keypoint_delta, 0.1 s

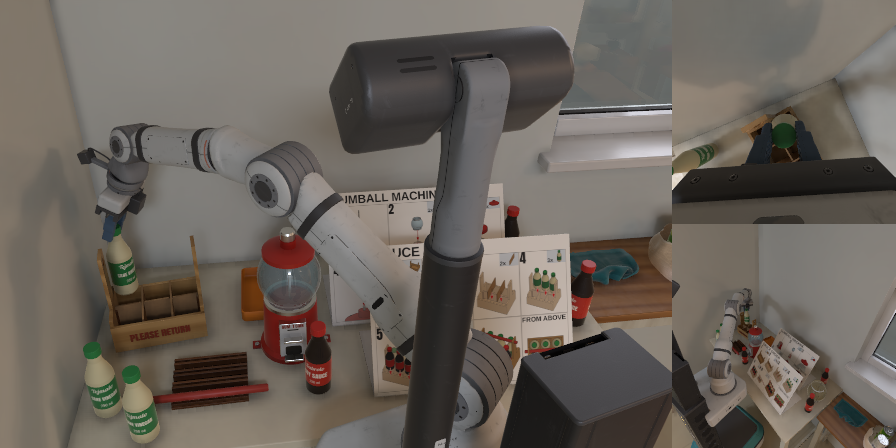R -459 696 1043, -37 93 7, 18 0 98, 28. Base. Camera 943, 1 54 84, 100 -1 0

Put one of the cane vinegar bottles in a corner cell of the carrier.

R500503499505501528495501473 B500500500
